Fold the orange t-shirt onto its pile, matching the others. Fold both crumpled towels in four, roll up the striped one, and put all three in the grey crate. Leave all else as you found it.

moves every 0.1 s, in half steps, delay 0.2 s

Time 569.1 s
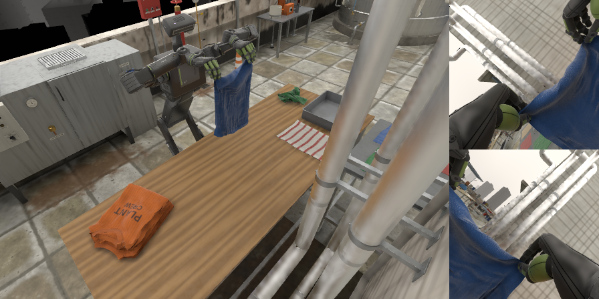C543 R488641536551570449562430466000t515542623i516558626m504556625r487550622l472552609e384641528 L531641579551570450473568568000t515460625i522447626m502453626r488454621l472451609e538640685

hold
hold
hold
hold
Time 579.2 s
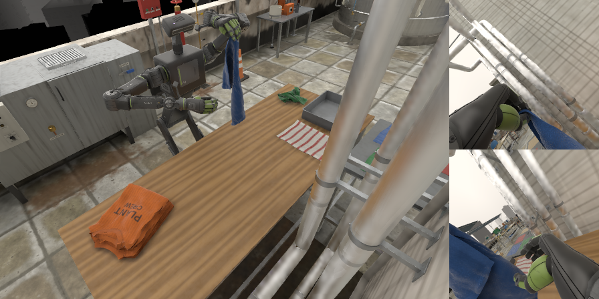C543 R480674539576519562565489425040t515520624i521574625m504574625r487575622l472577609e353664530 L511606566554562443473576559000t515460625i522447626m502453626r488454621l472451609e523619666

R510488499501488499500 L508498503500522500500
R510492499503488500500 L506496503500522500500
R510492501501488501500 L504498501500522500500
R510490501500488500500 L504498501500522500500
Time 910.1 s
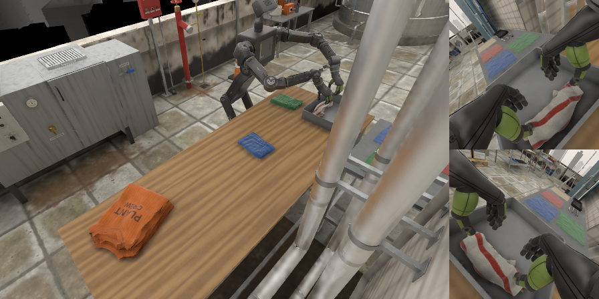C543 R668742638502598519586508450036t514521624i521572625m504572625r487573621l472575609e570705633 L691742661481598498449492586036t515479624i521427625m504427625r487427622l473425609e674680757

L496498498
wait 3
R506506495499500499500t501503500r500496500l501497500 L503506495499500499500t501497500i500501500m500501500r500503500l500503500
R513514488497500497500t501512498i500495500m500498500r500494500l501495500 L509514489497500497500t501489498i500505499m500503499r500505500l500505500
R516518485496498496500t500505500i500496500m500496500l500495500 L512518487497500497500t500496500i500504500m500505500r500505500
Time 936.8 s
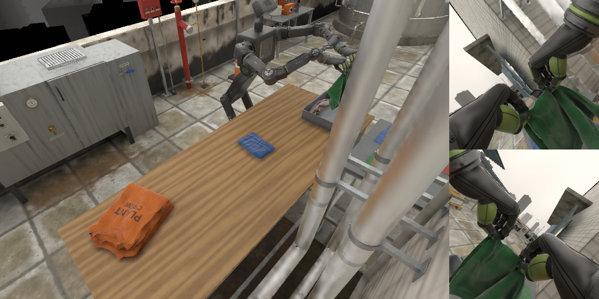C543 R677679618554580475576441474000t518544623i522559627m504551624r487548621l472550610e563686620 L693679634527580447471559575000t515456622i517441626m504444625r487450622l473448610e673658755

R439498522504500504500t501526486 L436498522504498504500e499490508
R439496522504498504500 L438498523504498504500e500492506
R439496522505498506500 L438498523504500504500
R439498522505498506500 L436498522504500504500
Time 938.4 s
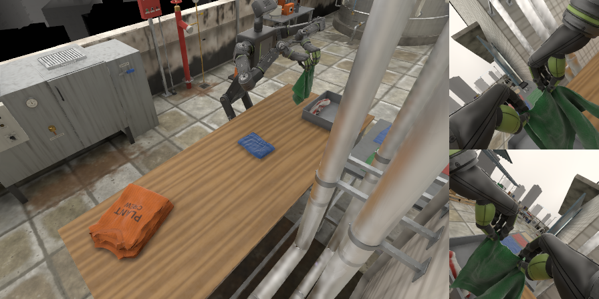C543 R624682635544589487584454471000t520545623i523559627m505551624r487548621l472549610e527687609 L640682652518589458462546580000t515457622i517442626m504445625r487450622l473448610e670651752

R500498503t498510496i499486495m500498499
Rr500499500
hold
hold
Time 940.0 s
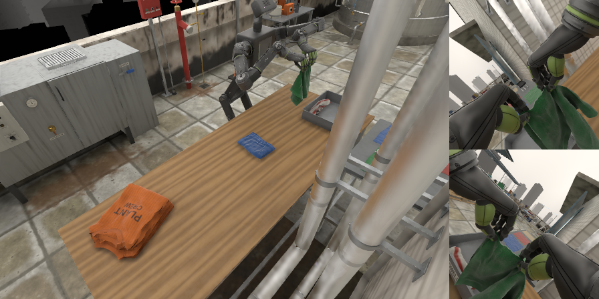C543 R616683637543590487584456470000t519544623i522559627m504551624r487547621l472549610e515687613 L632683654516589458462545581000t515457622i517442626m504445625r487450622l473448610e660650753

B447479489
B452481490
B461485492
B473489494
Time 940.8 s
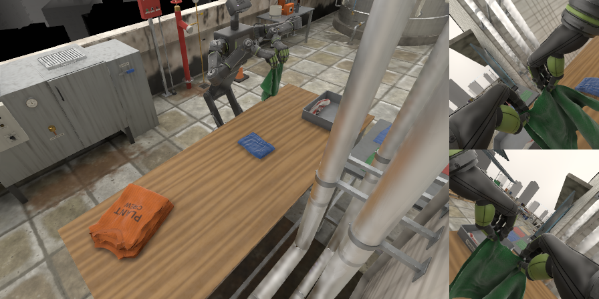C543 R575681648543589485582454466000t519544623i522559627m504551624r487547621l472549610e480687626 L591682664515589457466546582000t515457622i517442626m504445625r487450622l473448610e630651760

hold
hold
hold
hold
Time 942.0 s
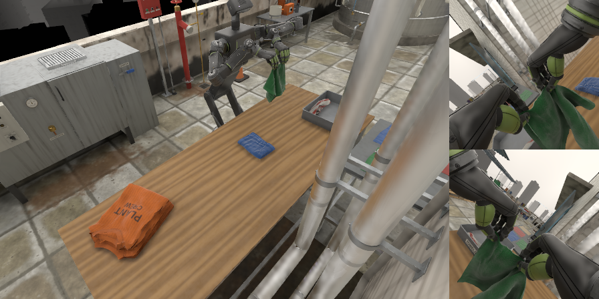C543 R577682647543589485582455466000t519544623i522559627m504551624r487547621l472549610e480687626 L593682663515589457466545582000t515457622i517442626m504445625r487450622l473448610e631651760

hold
hold
hold
hold
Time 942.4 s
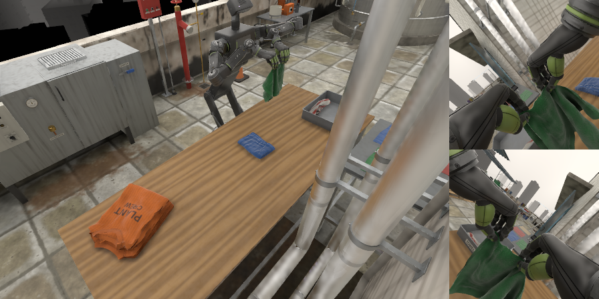C543 R577682647543589485582455466000t519544623i522559627m504551624r487547621l472549610e480687626 L593682663515589457466545582000t515457622i517442626m504445625r487450622l473448610e631651760

hold
hold
hold
hold
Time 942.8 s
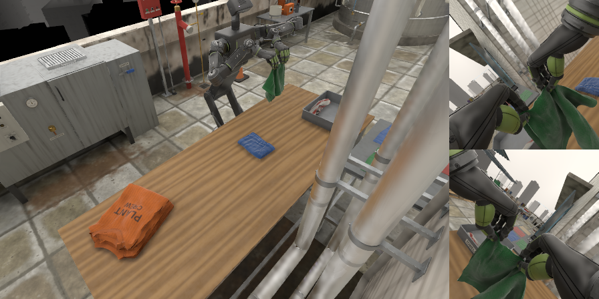C543 R577682647543589485582455466000t519544623i522559627m504551624r487547621l472549610e480687626 L593682663515589457466545582000t515457622i517442626m504445625r487450622l473448610e631651760

R497508506501500501500 L497508506501500501500
R496520507503500503500 L496520507503500503500
R493534507504500504500 L494532508504500504500
R493542507506500506500 L494542508506500506500
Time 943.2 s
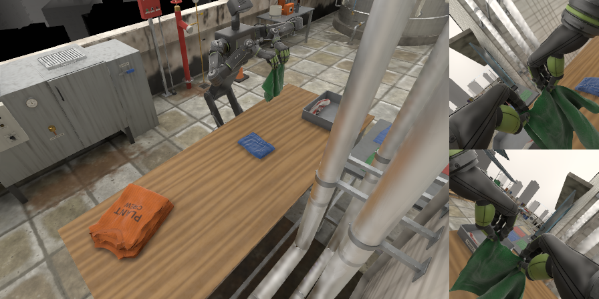C543 R577683647542590486583456465000t519544623i522559627m504551624r487547621l472549610e479688627 L592684663514590458466544583000t515457622i517442626m504445625r487450622l473448610e631652760

R494546508506500506500 L496546507506500506500
R497546508506500506500 L499544507506500506500
R499544507507500507500 L499542507507500507500e504516501
R500542506507500507500 L499542507507500507500
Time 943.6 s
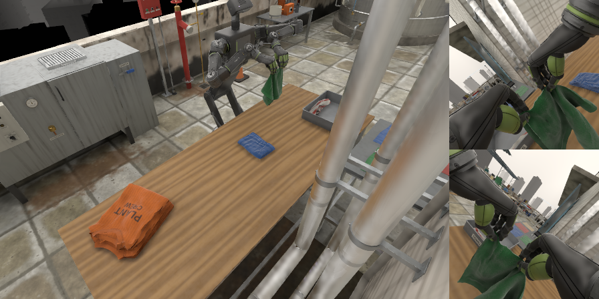C543 R575693649539592489584460464000t519544623i522559627m504551624r487547621l472549610e477693628 L591693665511592462464540585000t515457622i517442626m504445625r487450622l473448610e632658759

R500542506506500506500 L500540506506500506500
R501542504504500507500 L503540506506500506500
R506540506504500507500 L508540506506500506500
R510538507506500506500 L513538507506500506500
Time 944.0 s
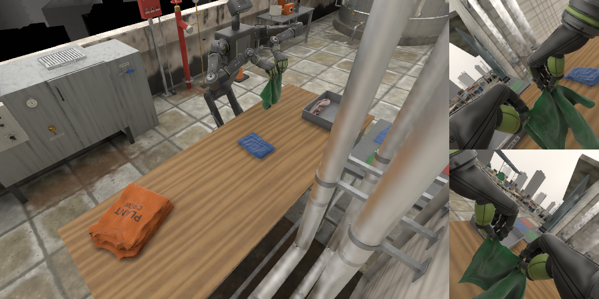C543 R575703650534594494586466462000t519544623i522559627m504550624r487547621l472549610e475696629 L591703666506594466462533586000t515457622i517442626m504445625r487450622l473448610e633662759

R517538509506500506500 L518538510506498506500
R523536511506500506500 L523536511506498506500e506516517
R528534514506500506500 L527536513506500506500e508512525
R530534516504500504500 L531534514506500506500
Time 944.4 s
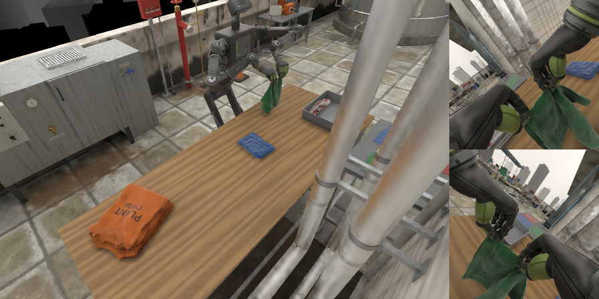C543 R578711650530595497588472461000t519544623i522559627m504550624r487547621l472549610e477700630 L594711667503595470461529587000t515457622i517442626m504445625r487450622l473448610e634666761

R532534516504500504500 L532534516506500506500
R534536517506500506500 L534534514504500504500
R534532514506500506500 L534532514503500506500
R531532514506500506500 L531532514506500506500
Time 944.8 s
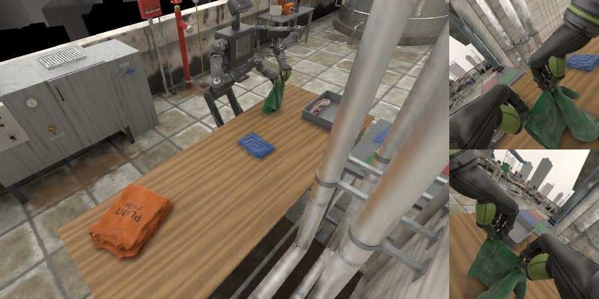C543 R585720654525597502589478460000t519544623i522559627m504550624r487547621l472549610e486705633 L602720670498597475459522589000t515457622i517442626m504445625r487450622l473448610e635670768

R530532516504500504500 L531532514506500506500
R528532514504500504500e531508509 L530532513506500506500
R530532513506500506500 L530530513506500506500
R530530513506500506500 L530530513506500506500e501500513
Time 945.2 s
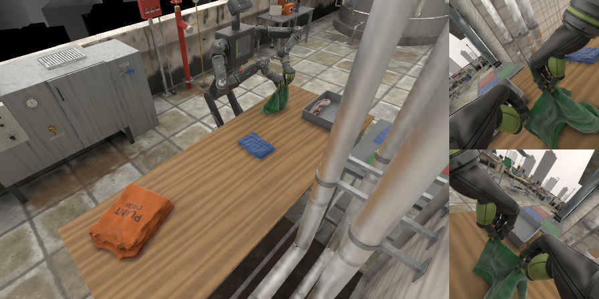C543 R592728657521597506590483459000t519544623i522559627m504550624r487547621l472549610e493708635 L609728673494597478459517589000t515457622i517442626m504445625r487450622l473448610e636673773

R531528514504500504500 L531530514506500506500
R531528514504500504500 L531528514504500504500
R530528513506500506500 L531528514504500504500
R531530511506500506500 L532528513506500506500
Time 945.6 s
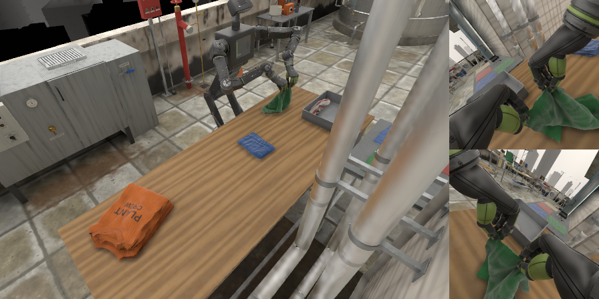C543 R600735660517598510590488458000t519544623i522559627m504550624r487547621l472549610e501710638 L616735676489598483458512590000t515457622i517442626m504445625r487450622l473448610e636674777

R532528513504500504500 L531528511506500506500
R532528513504500504500 L531528511506498506500
R531528511506500506500 L532528513507498504500
R531528511506500506500 L534528511507500504500
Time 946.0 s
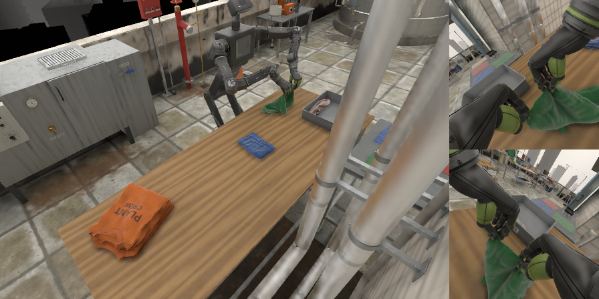C543 R606741662513598514591494458000t519544623i522559627m504550624r487547621l472549610e506712641 L622741678486598486458507591000t515457622i517442626m504445625r487450622l473448610e636675779

R532526513506500506500 L532528510506500506500
R532526510506500506500 L532528510506500506500
R534526509506502506500 L534526511506500506500e500496492
R534526509507502504500e537494523 L534526509506500506500
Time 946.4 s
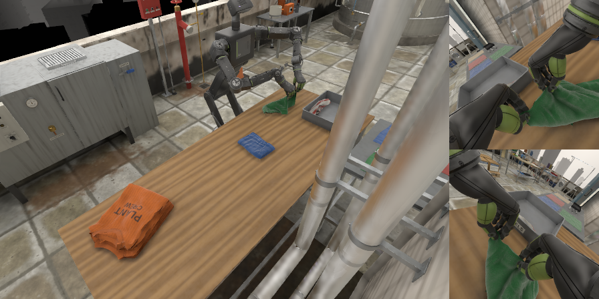C543 R614748665508598518591500458000t519544623i522559627m504550624r487547621l472549610e514713645 L630748681482598490457501590000t515457622i517442626m504445625r487450622l473448610e636676779

R532526510507500504500 L534524509506500506500
R533524507504500504500t498513495i499485495 L531524509506500506500
R525522509504500504500t498511496i499486496 L525522509506500506500
R517512506 L518512504
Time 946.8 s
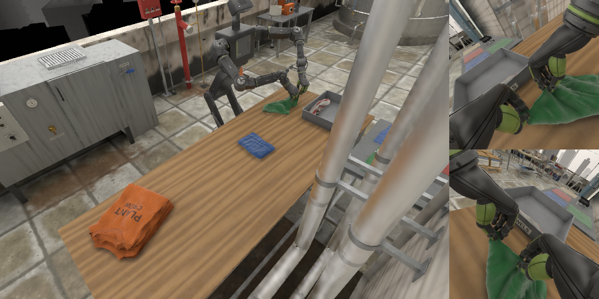C543 R622755667503597524591507458000t519544624i522559627m504550624r487547621l472549610e524712652 L639755683476597495458494590000t515457622i517442626m504445625r487450622l473448610e636676777

R506504503501500501500i498486495l500499500 L507504501503500500500
R499500501500500500500t498512495m501498499
R497496500
L497498500500500500500
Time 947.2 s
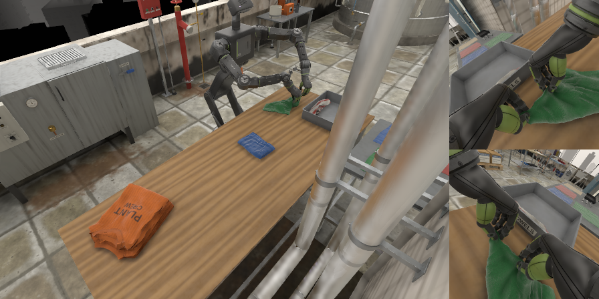C543 R626758668501597526590510458000t519543624i523558627m504550624r487547621l472549610e527712654 L642758684474597498458491590000t515457622i517442626m504445625r487450622l473448610e636678776

L499498501
hold
hold
hold
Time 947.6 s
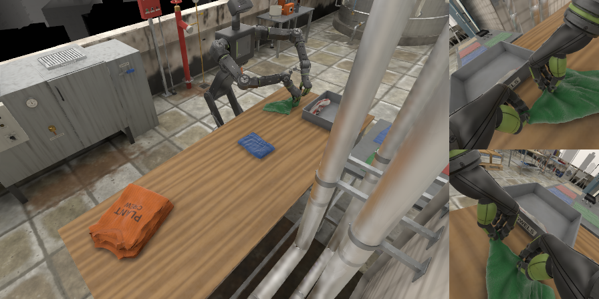C543 R626758668502597525590509458000t519543624i523558627m504550624r487547621l472549610e527712654 L643758684474597498458491590000t515457622i517442626m504445625r487450622l473448610e636678776

R496498499 L494498500
hold
L496498499
R497498500
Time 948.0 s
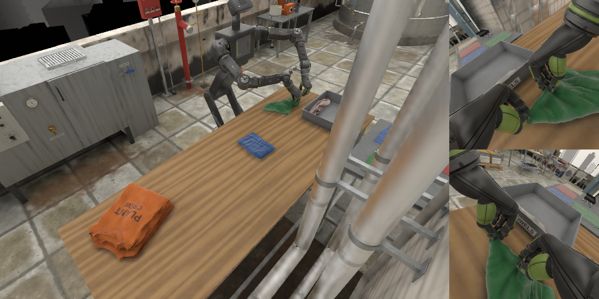C543 R626758668502597525590509458000t519543624i523558627m504550624r487547621l472549610e527712654 L642758684474597498458491590000t515457622i517442626m504445625r487450622l473448610e636678776

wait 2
R497496500t497510496i498488496m500499500r500501501l500502500
R497494500t497503498i498492497m500502500r500505501l500505500
R496484496500502500500t496487500i498507498m500515501r499516501l499516500
R494476489499504501500t496492501i498500498m500509501r500510500l500510500
R493478484497506503500t496479501i499512499m500515501r501515500l500515500
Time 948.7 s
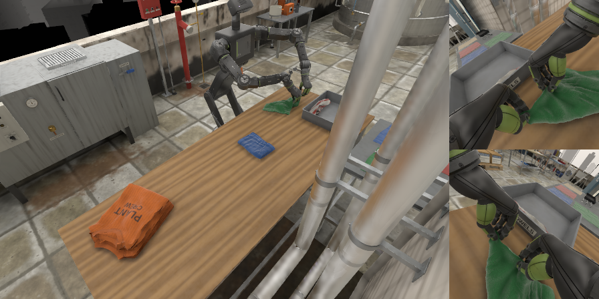C543 R626757668502597525590509458000t519543623i522559627m504551624r487550622l472552610e527711654 L642758684474597498458491590000t515457622i517442626m504445625r487450622l473448610e636678776

R490482482499506504500t499491501i500505500m500506501r501507499l501507500
R487488479499508504500t500490500i500509500m500510500r500511500l501509500
R485490476499508504500t500497500i500503500m500504500r500505500
R482492473499508504500t500495500i500505500m500505500r500506500l500507499
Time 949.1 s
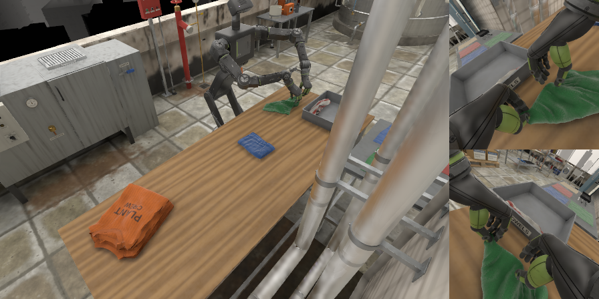C543 R625754664500597524588511454026t515526625i521567625m504567625r488566622l472568610e526709652 L642758684474597498458491590000t515457622i517442626m504445625r487450622l473448610e636678776

R480492472499506504500i500504500m500504500r500504500l500505499
R482494473499506504500t500497500l500504500
R483494474499506504500i500502500r500502500
R486498477499506504500
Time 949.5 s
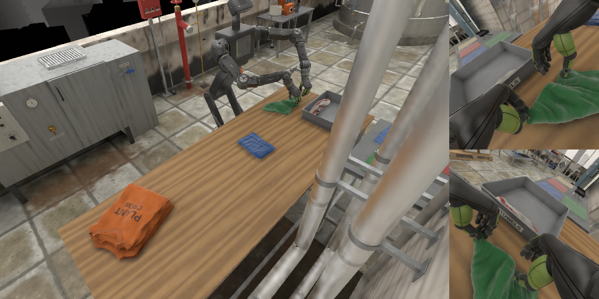C543 R621752658498597523585513449038t515521625i521573625m504573625r488574622l473576609e524708650 L642758684474597498458491590000t515457622i517442626m504445625r487450622l473448610e636678776

R486502480497506503500
R485506479497504503500
R485510479499504501500
R485514479499504501500
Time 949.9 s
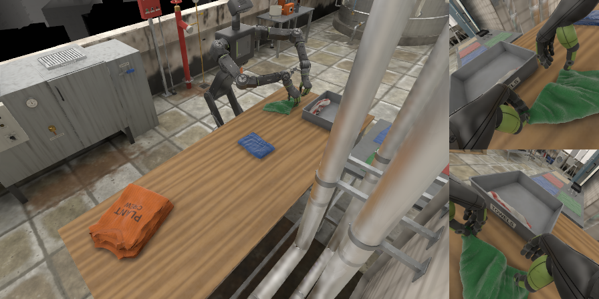C543 R619753653497598522582515445040t515520625i521574625m504574625r488575622l473577609e523708648 L642758684474597498458491590000t515457622i517442626m504445625r487450622l473448610e636678776

R486516480497504503500
R487520482497506503500
R487522482497506503500
R486526483497504503500
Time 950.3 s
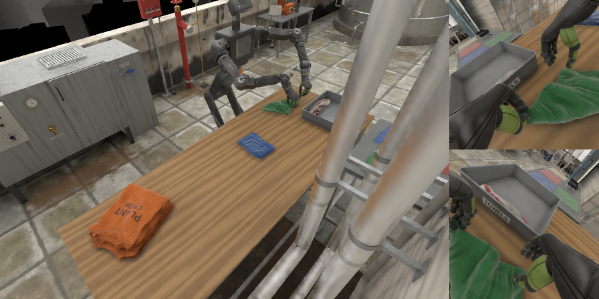C543 R616756648496598520580516442040t515520625i521574625m504574625r488575622l473577609e521709648 L642758684474597498458491590000t515457622i517442626m504445625r487450622l473448610e636678776

R487524484499504501500
R490514490
hold
R497498500
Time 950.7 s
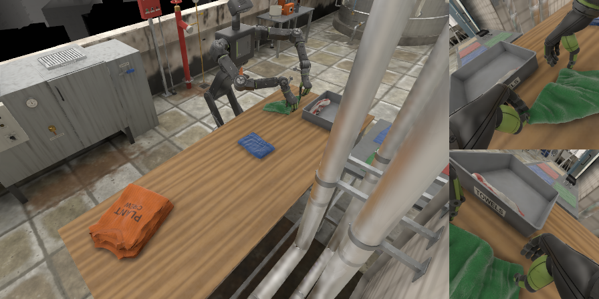C543 R614762645494598519578516440040t515520625i521574625m504574625r488575622l473577609e520711648 L642758684474597498458491590000t515457622i517442626m504445625r487450622l473448610e636678776

hold
R497500500t500501500i500499500m500499500r500499500l500499500
R499508501497500497500
R499518501496500496500t500502500m500499500r500498500l500498500
R499524501496500496500t500506499i500497500m500499500e499506504
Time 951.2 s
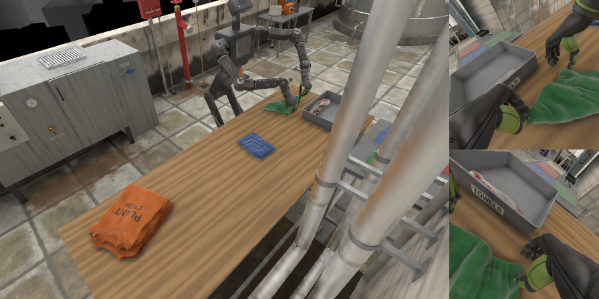C543 R614763645495598518578515439038t515520625i521574625m504573625r488574622l473576609e520711648 L642758684474597498458491590000t515457622i517442626m504445625r487450622l473448610e636678776

R499524501496500496500t500501500i500499500r500498500
R499520501i500499500m500499500l500499500
R497520500499500499500t500499500m500501500r500498500l500498500
R497516500497500497500t500505499i500497499m500499499
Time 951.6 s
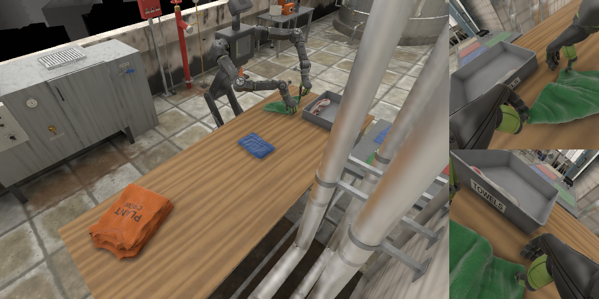C543 R615769645498599516578512439035t515523624i521572625m504572625r488572622l472575609e519713649 L642758684474597498458491590000t515457622i517442626m504445625r487450622l473448610e636678776

R496510501t500503500i500496500m500496500r500497500l500497500
R496504501497500497500t501508499i500496500m500498500r500496500l500495500
R494502503t502517496i500492498m500496499r500496500
R493502504t503526491i500487496m500493498r500496500l500496500
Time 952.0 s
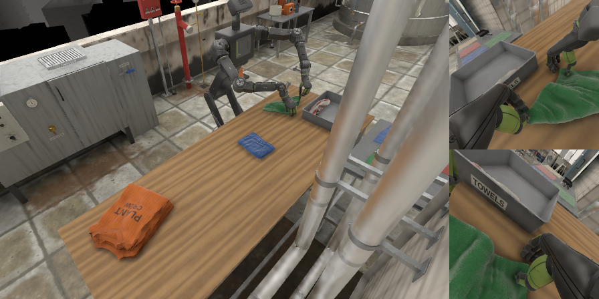C543 R615771645500599514578509439029t515526624i521568625m504570625r488569622l472571609e518715650 L642758684474597498458491590000t515457622i517442626m504445625r487450622l473448610e636678776

R494502503501500501500t502521493i500489497r500496500l500497500
R494500503t501517493i500490497m500493498r500496500l500496500
R494498503503500503500t501513495m500495499r500497500
R494498503503500503500t501513494i499489497m500495499r500497500l500497500
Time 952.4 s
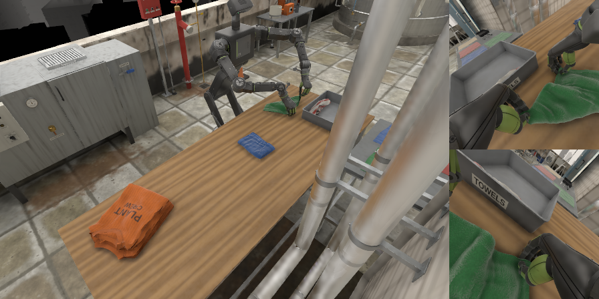C543 R614772646499599514578510439002t517545619i521561623m504563623r488564622l472566609e518715650 L642758684474597498458491590000t515457622i517442626m504445625r487450622l473448610e636678776

R494498503503500503500t501513494i499488497m500496500r500497500l500497500
R494498503504500504500t501514493i499487496m500495499r500497500l500497500
R494498503504500504500t501515493i499486496m500495499r500497500l500497500
R494498503504500504500t502516493m500495499r500497500l500497500
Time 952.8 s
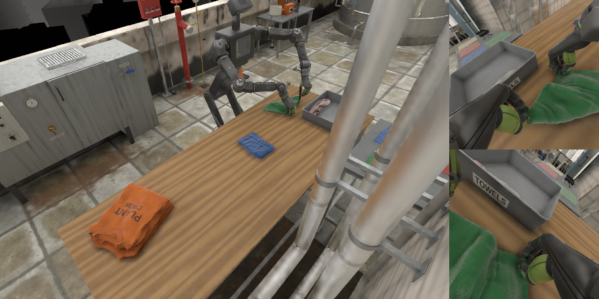C543 R613772646497599516578513439000t517545620i521560624m504560623r488560622l472562609e518715650 L642758684474597498458491590000t515457622i517442626m504445625r487450622l473448610e636678776

R494498503507500504500t502517492i500486495
Rt502518492i500485495m501495499r500498500l500498500
R494500503503500503500m501494498r500498500l500498500
Rt502519491i499484494r500498500
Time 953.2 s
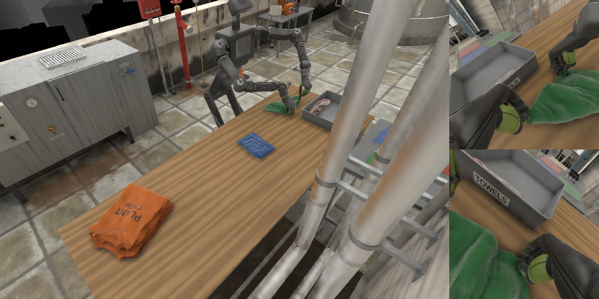C543 R613772647494598521578518440000t517545620i521559625m504559624r488557622l472559609e519714650 L642758684474597498458491590000t515457622i517442626m504445625r487450622l473448610e636678776

Rm500494498r500498500l501498500
hold
Ri498483494
Rt501520490m500494497r500499500
R497500503l500499500
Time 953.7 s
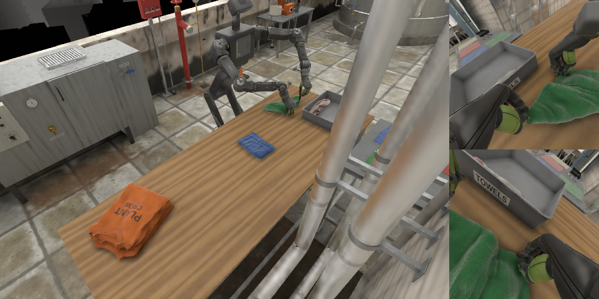C543 R612771647493597521577519440000t516545621i520559625m504557624r488554622l473556609e520714650 L642758684474597498458491590000t515457622i517442626m504445625r487450622l473448610e636678776

R496498501t502521490i500483493m501493497 L497496500
R493490501499500499500r500499500 L494490500
R489478503497500497500l500499500 L494484500500498497500
R484462504494500494500i498482493 L493476501497496494500
R482450504492500491500t501521489 L490470504496494493500
R479448504492500491500 L489468503497494492500
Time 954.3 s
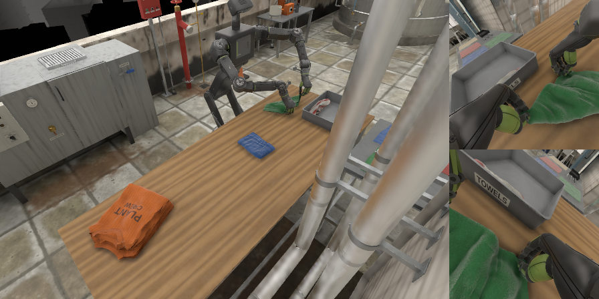C543 R611768647494598520578517439000t518545621i522559625m505557624r488553622l473555610e517714648 L642756684475597497457492590000t515457622i517442626m504445625r487450622l473448610e636676777

R477448506493500493500e475488477 L489466503499494493500
R476450504494498494500 L486468503497494494500
R475450503496498493500 L483466503497496494500
R475452503496498493500 L480466506497496494500
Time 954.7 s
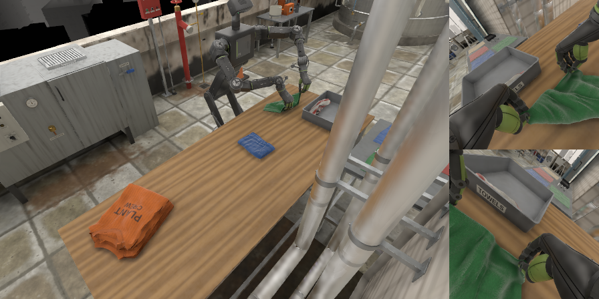C543 R607757648500599514578508439000t517545621i520559626m504557624r488553622l473555609e511712643 L640749685481598494452496588000t515457622i517442626m504445625r487450622l473448610e637673781

R473452504494498494500 L479464504496496493500
R470450504494498494500 L477464506496496493500
R469452503496500493500 L475464506497496494500
R470454504496500493500 L475462506496496496500
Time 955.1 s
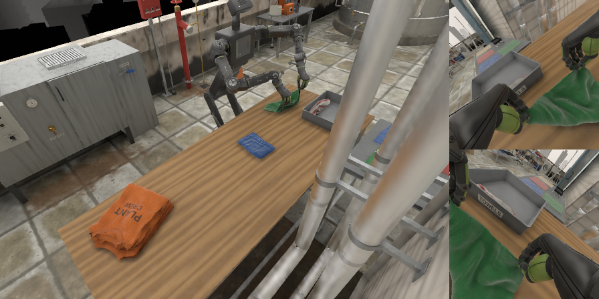C543 R602747649505599509580502440000t517545621i520559626m504557624r488553622l473555609e505710639 L637742685486599490450501586000t515457622i517442626m504445625r487450622l473448610e637671784

R469454506494498494500 L473462507496496493500
R469452506494498494500 L473462507496496493500e499484504
R469452506496498493500e476482484 L475462508497496494500
R470454507496498493500e476480484 L476462510497496494500
